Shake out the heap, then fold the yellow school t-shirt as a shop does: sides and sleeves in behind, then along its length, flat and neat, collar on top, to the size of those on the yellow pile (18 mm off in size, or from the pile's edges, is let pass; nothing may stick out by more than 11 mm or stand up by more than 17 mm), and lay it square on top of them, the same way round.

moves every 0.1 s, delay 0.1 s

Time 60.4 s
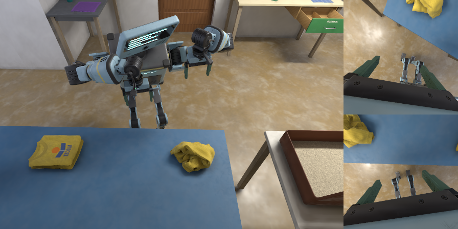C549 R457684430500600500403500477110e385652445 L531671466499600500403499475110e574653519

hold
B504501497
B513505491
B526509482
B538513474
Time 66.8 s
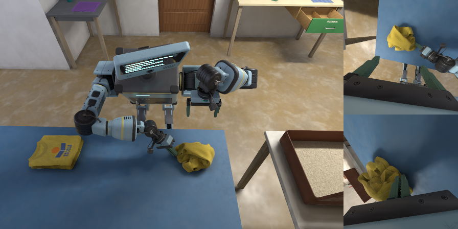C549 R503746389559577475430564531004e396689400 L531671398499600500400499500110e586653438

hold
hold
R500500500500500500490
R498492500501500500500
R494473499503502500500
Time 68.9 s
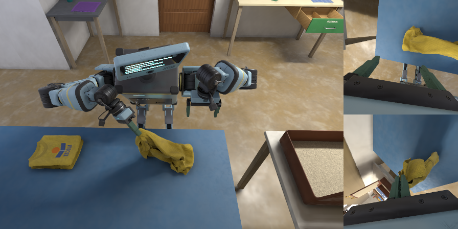C549 R461680378556575464448565555003e361663418 L531671398499600500400499500110e586653438

R471473491498505498500
R485486495
R497496499500501500500
hold
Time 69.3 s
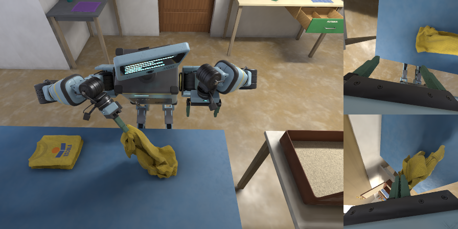C549 R451671375555573459452567556003e355662423 L531671398499600500400499500110e586653438

hold
hold
R500499500
R500496500e502504495 L500497500e500497500
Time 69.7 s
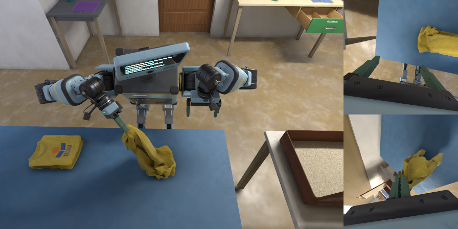C549 R451671375555573459452567556003e355661423 L531671398499600500400499500110e586653438

R500490500e504504492 L500491501e500491501
R500485500e504499493 L500485501e499484503
R501481501e505494495 L500480501e499480504
R501477501499500500500e506490495 L500476501499500500500e498478503
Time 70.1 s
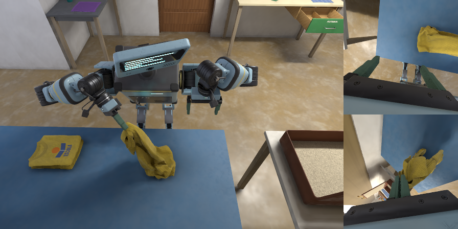C549 R451665375555573459452567556003e356662420 L531665398499600500400499500110e586650439

R500473500e506488496 L500474500e497477502
R500475500e506486497 L500475500e497477502
R500477500e505485498 L500477500e497478502
R500479500e503486499 L500480500e498480502
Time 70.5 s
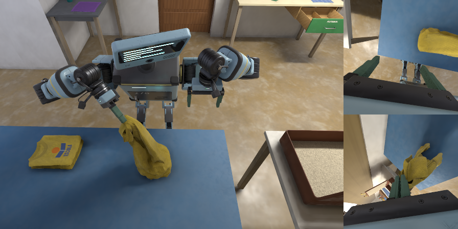C549 R451654376555573459452568556003e359656419 L531654398499600499400499500110e584639440

R500480500e503486499 L500480500e498480502
R500481500e502485500 L500480500e499480502
R500480500e502484500 L500480500e499479502
R500477501e503483501 L500479500e499478503
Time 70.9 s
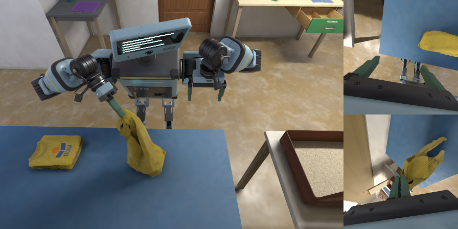C549 R451646376555573459452568556003e361650418 L531646398499600499400499500110e584630441

R500477501e503483501 L500478501e498478503
R500479500e503484501 L500479501e499480502
R500479500e503483502 L500479500e499480502
R500479500499500500500e503483502 L500478500499500500500e499479503
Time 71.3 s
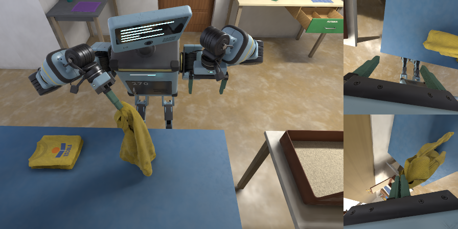C549 R451635376555573459452568556003e362642419 L531635399499600499400499500110e583621442

R500479501e503483502 L500479501e499479503
R500478501e503482503 L500478501e499479503
R500478500e503481504 L500479500e498479503
R500481500e503483504 L500481500e498480503
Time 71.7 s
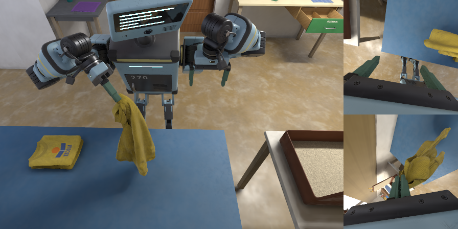C549 R451625376555573458451568555003e364634420 L531625399499600498400499500110e582611443

R500482500e504485504 L500483500e498482502
R500481500e505484505 L500481500e498481503
R500483499e504485506 L500483499e497480504
R500489498501501500500e504489506 L500489498501500500500e498482505
